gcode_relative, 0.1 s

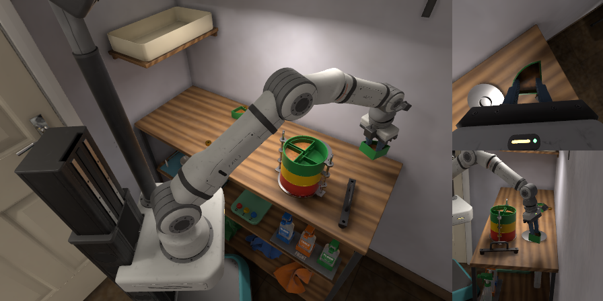R 717 296 140, 19 9 -98, 41 -91 -1, 34. Base. Camera 236 -379 810, -5 72 -70, 100 0 -7

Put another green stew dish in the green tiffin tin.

G91 G1 X-18.8 Y-1.8 Z14.1 A-0.3 B0.1 C-5.9 S35.5
